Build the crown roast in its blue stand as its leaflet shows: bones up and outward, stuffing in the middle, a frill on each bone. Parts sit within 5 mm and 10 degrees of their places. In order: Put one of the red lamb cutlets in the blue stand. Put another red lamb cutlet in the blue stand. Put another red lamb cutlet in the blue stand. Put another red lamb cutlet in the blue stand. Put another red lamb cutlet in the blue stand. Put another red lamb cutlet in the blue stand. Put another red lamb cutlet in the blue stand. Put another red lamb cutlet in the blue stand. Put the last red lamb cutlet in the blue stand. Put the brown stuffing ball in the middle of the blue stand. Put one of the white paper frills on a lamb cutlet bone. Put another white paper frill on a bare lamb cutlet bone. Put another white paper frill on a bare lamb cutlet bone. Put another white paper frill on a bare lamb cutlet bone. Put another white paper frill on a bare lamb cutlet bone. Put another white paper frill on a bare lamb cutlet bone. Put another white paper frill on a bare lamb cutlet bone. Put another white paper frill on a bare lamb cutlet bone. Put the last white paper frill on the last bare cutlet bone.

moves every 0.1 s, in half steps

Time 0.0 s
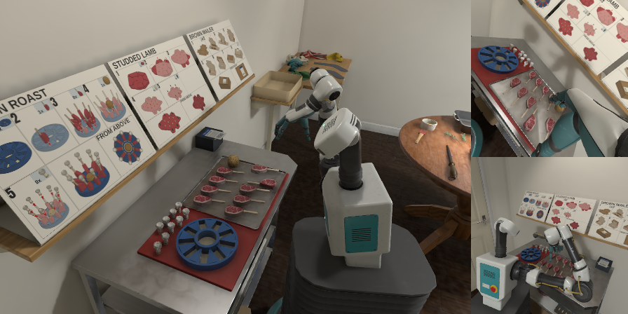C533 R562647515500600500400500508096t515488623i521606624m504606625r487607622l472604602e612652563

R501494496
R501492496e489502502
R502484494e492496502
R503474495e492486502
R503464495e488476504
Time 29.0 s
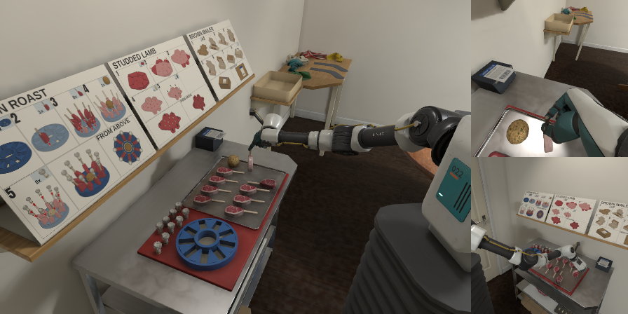C533 R526689565447585504540521589000t515535624i516554626m507543573r490540565l479539559e603632486

Rt502517494i503483493m500500497r500500497
Rm500500497r500500497l501501497
R502488497t501508498i501492497m500500497r500500497
R502476497t501504499i501495499m500500497r500500497l500500498
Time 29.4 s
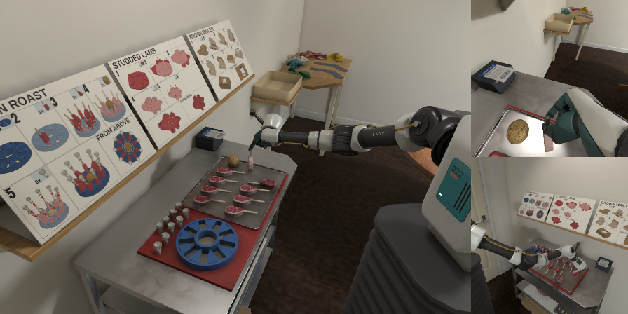C533 R526689565447585504540521589000t515535624i516554625m507543569r490540561l479540555e603632486

R504452498m500500497r500501498l500500498
R504428498i501495499m500501498l500501499
R493420478500498500500
R472434444500494500500t502506499i501494498
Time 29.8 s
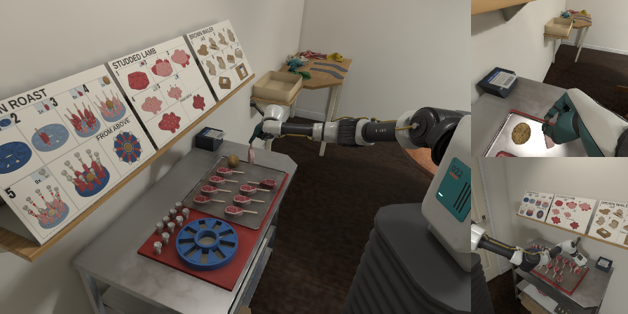C533 R526677564447585504540520589000t514535624i517554626m507544566r490541559l479540554e609626491

R455460411500492500500t502506498
R447478394500492500500t503507498i501493497
R443490386498490499500t503508498m500500499r500501499l500500499
R442494384498490499500t503509497i501493497l500501499
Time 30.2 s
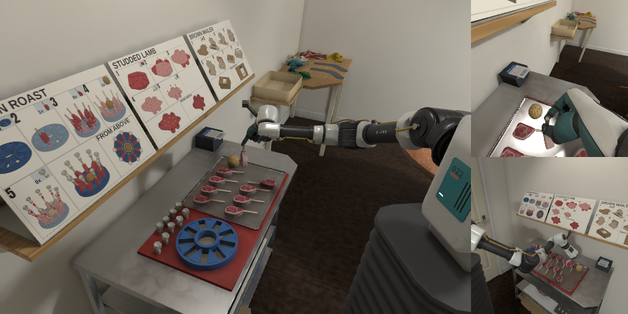C533 R517672547447585502536520591000t515535624i517554626m507544566r490541559l479540554e608631489

R444496385499490502500t502509498m500500498r499501498
R446498386499490502500t502508498l500501499
R447498384500488500500
R447496384500488500500
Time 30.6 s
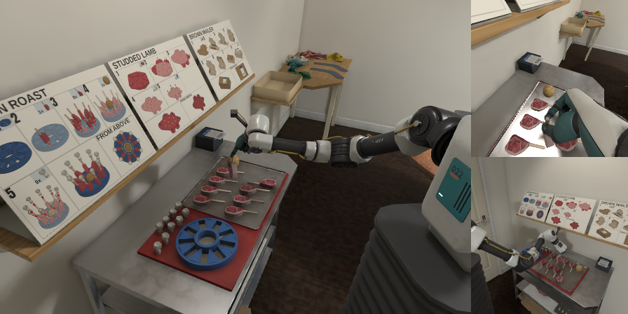C533 R504672521447585497528521594000t515535624i517554625m507544564r490542557l478542552e600642476

R447496384500490500500
R448496385500490500500
R449496383500490500500
R450496386500490500500
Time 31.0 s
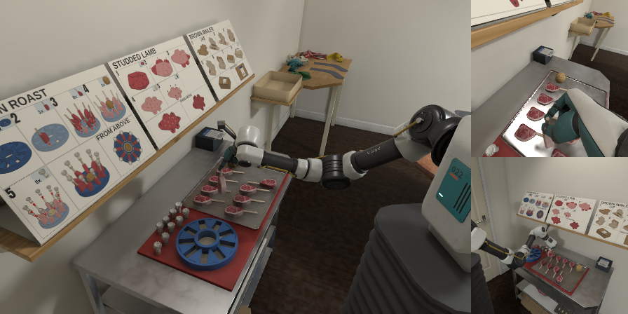C533 R494672500447585494522520595000t515535624i517554625m507544564r490542557l478542552e589649458

R448496385499490502500
R449496383499488502500
R455496394500490500500
R466496413500492500500
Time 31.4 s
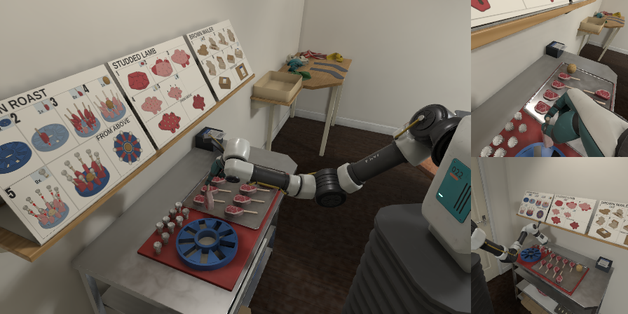C533 R482672474448585489514521597000t515535624i517554625m507544564r490542557l478542552e579650440

R477494437499494502500
R488496464
R495496482502498501500
hold
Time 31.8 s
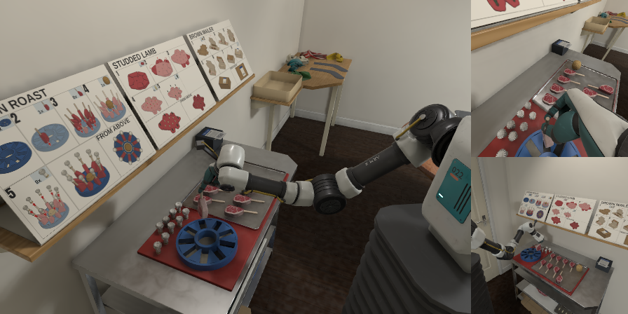C533 R478672465448585488511521597000t515535624i517554625m507544564r490542557l478542552e577649433

hold
hold
hold
Rt503508498
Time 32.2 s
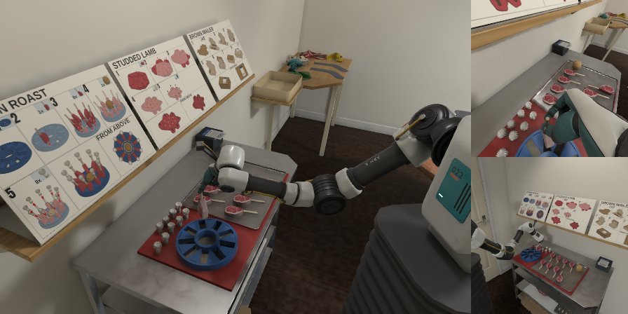C533 R477672465448585488511520597000t515535624i517554625m507544564r490542557l478542552e577649432

R502496501
hold
hold
hold
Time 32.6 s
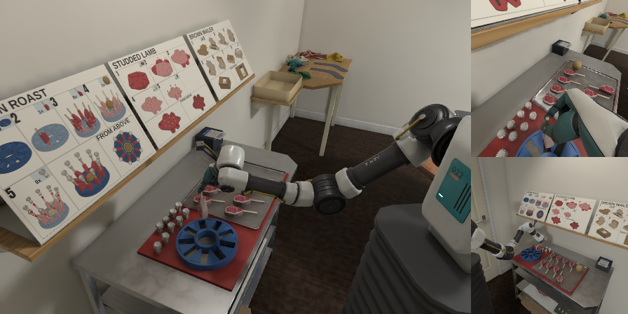C533 R477672465448585488511520597000t515535624i517554625m507544564r490542557l478542552e577649433

R504510498495510497500
R506524499490520493500
R507538497488522492500
R506538499491518492500
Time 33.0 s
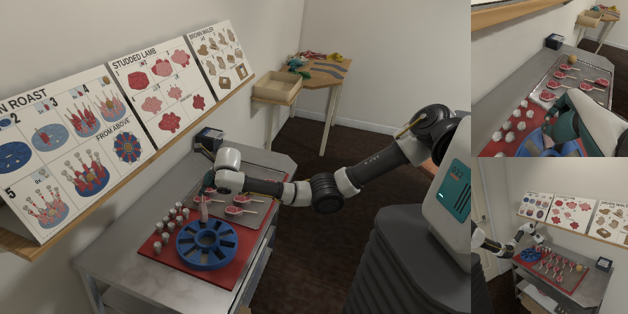C533 R478677465450586489521525594000t515535624i517554625m507544564r490542557l478542552e574647432

R506526499494510494500
hold
hold
hold
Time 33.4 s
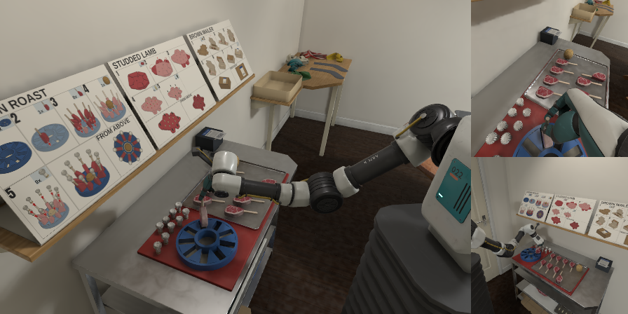C533 R478681465452587489526527593000t516535624i517554625m507544564r490542557l478542552e573647431

hold
hold
hold
Ri501493498
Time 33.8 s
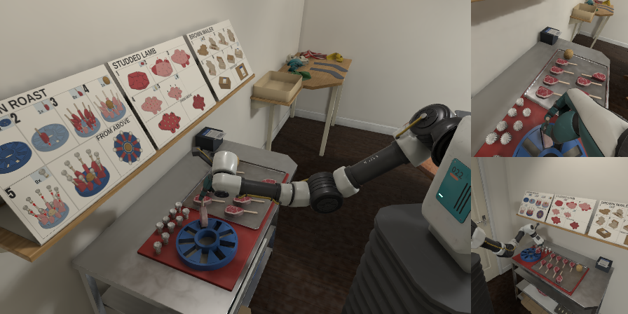C533 R478681465452587489526527593000t516535624i517554625m507544564r490542557l478542552e573647431

R499496497
hold
hold
hold
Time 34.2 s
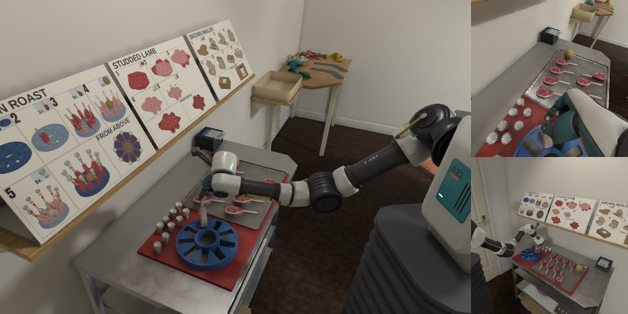C533 R478681465452587489526527593000t516535624i517555626m507544564r490542557l478542552e573646431

R502496497503504499500
R503498495504506501500
R502512497
R503526499
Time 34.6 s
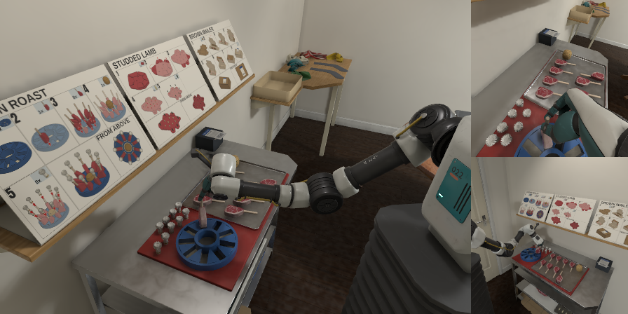C533 R478682465451587492529525593000t516535624i517555626m507544564r490542557l478542552e573646430

R500528500
R496520499
R496514499
R497510501
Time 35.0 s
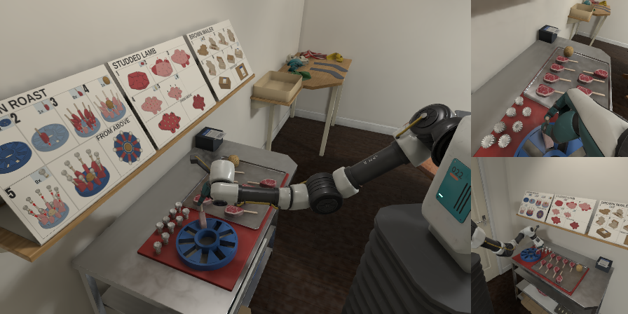C533 R477688465451587492529525592000t516535624i517555626m507544564r490542557l478542552e572646430

hold
hold
hold
hold
Rt502506498i500495498
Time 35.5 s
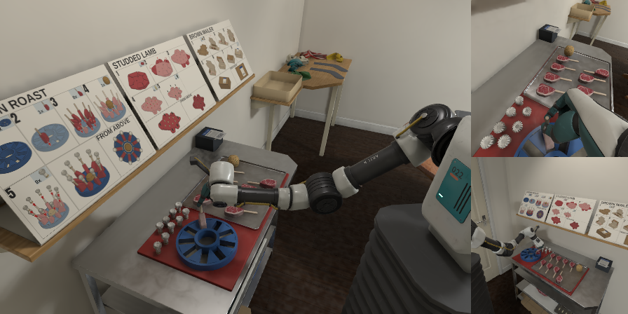C533 R477688466451587492529525593000t516535624i517555626m507544564r490542557l478542552e572646430

Rt501502499i500498499
Rt500499500i500501500
Rt500497500i500503500
Rt500495500i500505500
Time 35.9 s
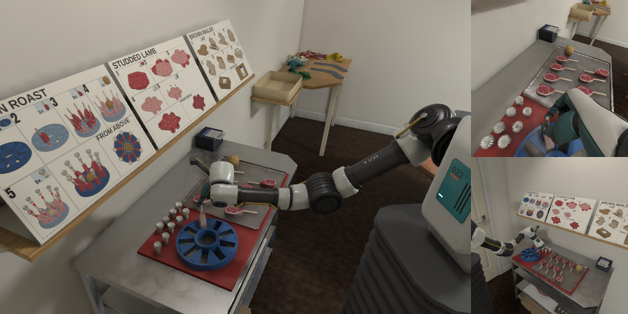C533 R477688466451587492529525593002t516534624i516556626m507544564r490542557l478542552e572646430

Rt500487500i499516499m500501503r500499504l500499502
R501496498501500498500t500492500i499513500m500500504l501497503
Ri499508500l500499503
R502496497m500499507r500500502l500500502
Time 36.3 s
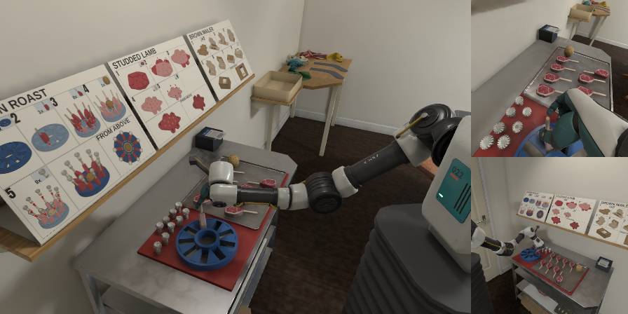C533 R476688466452587492529524593018t515524624i515570626m507545568r490541561l478540555e572645429

Rr500500502l500500502
Rm500499504
Rm500500502r500500502l500500502
R503492499r500500502l501500502
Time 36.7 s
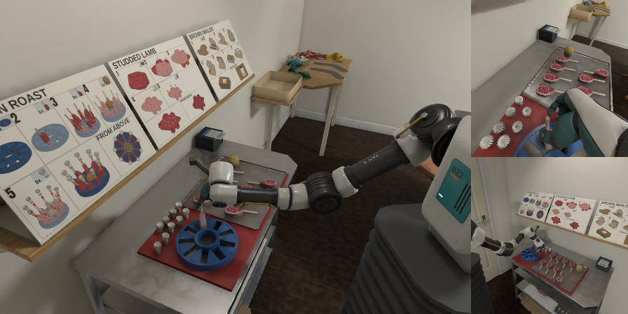C533 R477688465452587492529524593017t516524624i515570626m507543574r490541563l478540557e572645429

R499470504r500500502
R502450511
R517446521499498497500r500499501l500500501
R542466530500496493500
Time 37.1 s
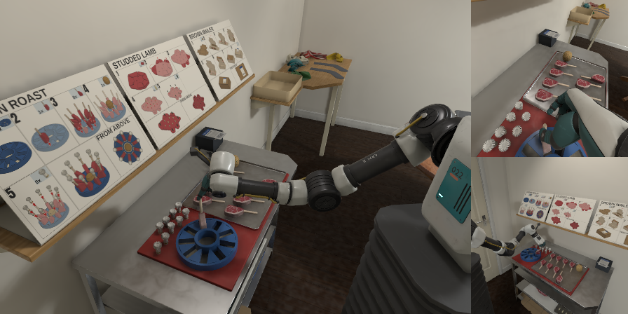C533 R479680469453588491528524593017t516524624i515570626m507544574r490541565l478540559e572645432

R570492543500496488500r500499501
R591512550498494484500
R599526553499492483500
R600530551500490481500
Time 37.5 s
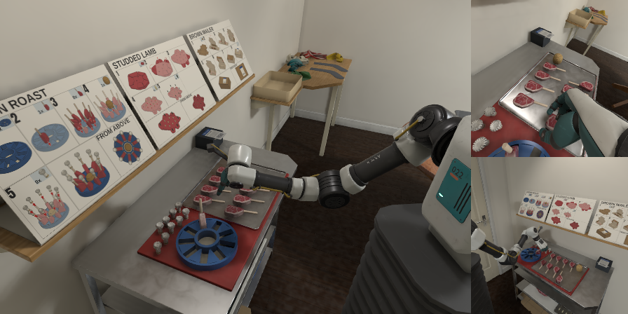C533 R497684479463592489526521594017t516524624i515570626m507544574r490540566l478540559e584652443

R601534549500490481500
R601534549500490481500
R601536549500490481500
R600538548500492478500
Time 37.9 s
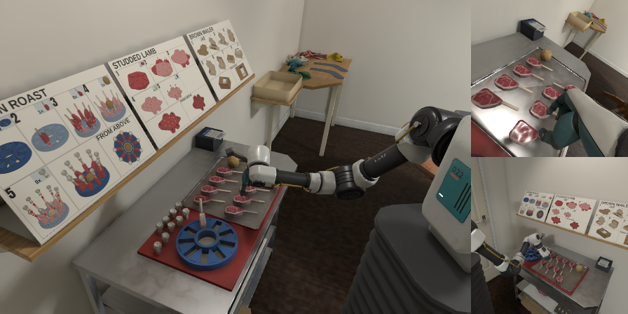C533 R518692489477596487522518596017t516524624i515570626m507544574r490540566l478540559e601656457

R595544545499492480500
R584550540499492483500
R556554527500494488500
R527550513
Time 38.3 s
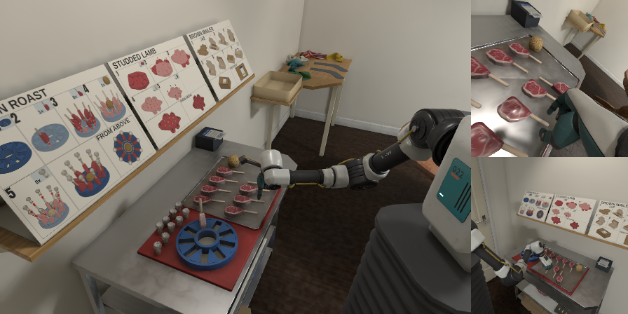C533 R533703497487598486520516597017t516524624i515570626m507544574r490540566l478540559e615654467

R509532501
R502512497501500498500
hold
hold
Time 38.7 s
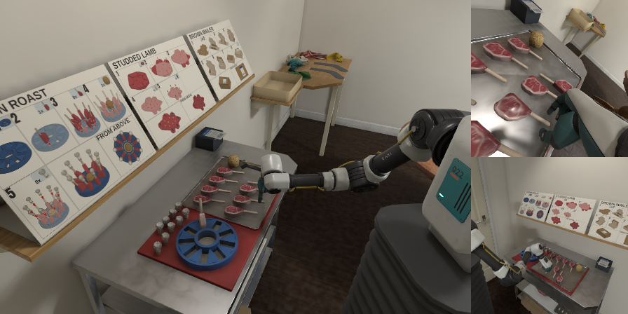C533 R534706497488598486520516597017t516524624i515570626m507544574r490540566l478540559e615656466

hold
R502512501t500505500i500494500
R501528503500498500500
R502530501i500494500
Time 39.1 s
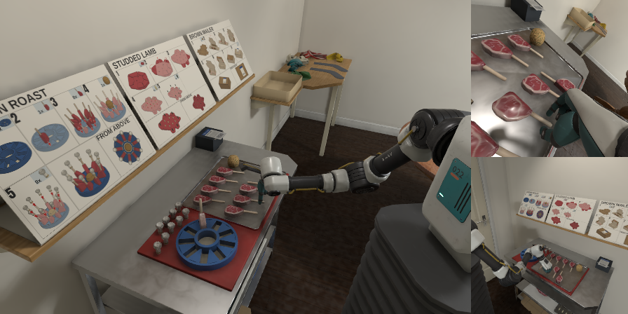C533 R534710497489598486519516597011t516528624i515565626m507544574r490540566l478540559e615656465

R501518498t499504500i500494500
R501508498t499504500i500494500
Ri501494500
Rt500504500i501494500
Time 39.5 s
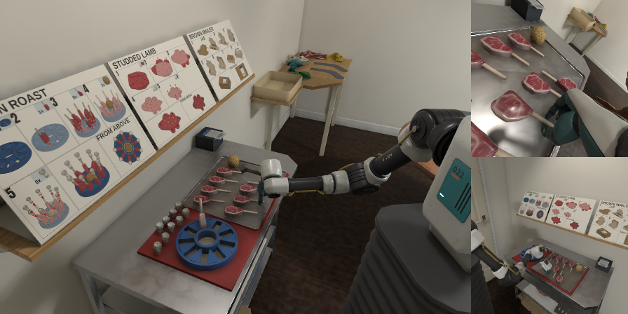C533 R534712498488598487519515597003t515532624i516558626m507544574r490540566l478540559e615657464

Rt500504500i501494500
Rt500504500i500494500
R501502496t500503499i500496498
Rt501510497i502490496m500500498r500501498l501500498
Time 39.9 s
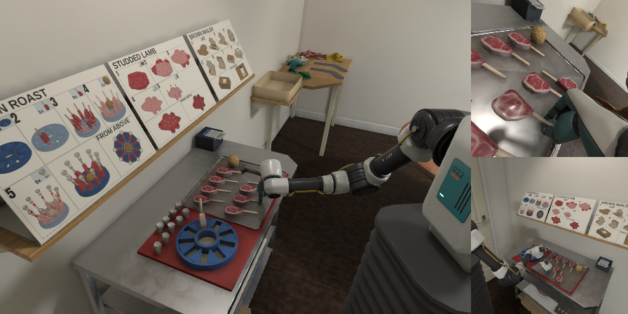C533 R534712497488598486519516597001t515533625i516553626m507544574r490540566l478540559e615657464

Rt502517494i503486493m500500497r500500497
Rt502520493m500500497l501500497
Rt502523492i503483493m500500497r500500497
Rt502520493m500500497r500500497l500500498
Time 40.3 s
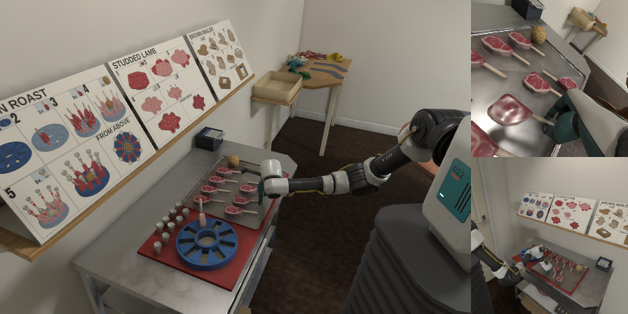C533 R534712497488598486519516597000t514535624i516553626m507544570r490540562l479540556e615657464

R501496498497500501500t503516496i503485495m500500497r500500497l500500498
R500486500493500500500t503514496i502487495m500500497r500500497l500501498
R494464506490502501500t503512497i502489496m500500497r500501497l501501498
R482436510491504503500t502511497i501489496m500500497r500501497l500501498
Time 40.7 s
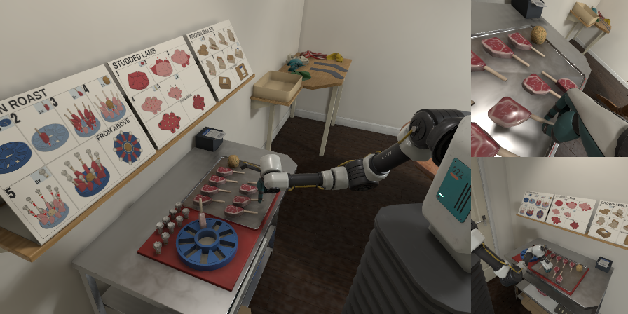C533 R533708498488597482519521596000t514535625i516554626m507544566r490540559l479541553e615655467

R464420515491510503500t503510498i502490497m500500497l500501498
R444414523492514502500t503509497m500501498r500501499
R425422530496518499500i501491497r500502499
R416438534503518499500t502509497m500500501r500502500
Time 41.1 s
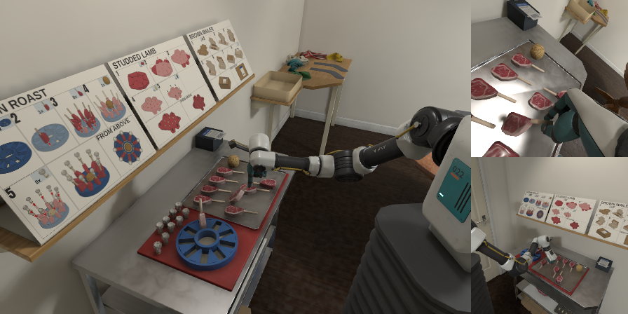C533 R521692504484596479529525592000t515534625i517552626m507545564r490542557l478541552e603649470

R426440526507514497500i501493498r500501501l500500501
R449420517508510498500t502510498
R472416503502498487500t501510498i501495499m500500501l500499501
R489436491490480467500
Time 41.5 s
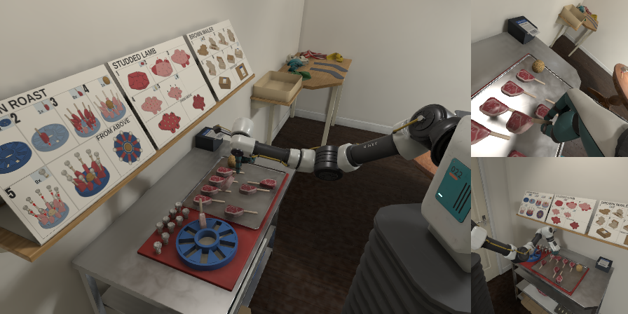C533 R511680507487598482534521592000t515533625i517553626m507544565r490542558l478541553e585642464

R495462475483462453500m500500501r500499501
R494478465481452452500
R492484457485444457500
R492488450491438466500
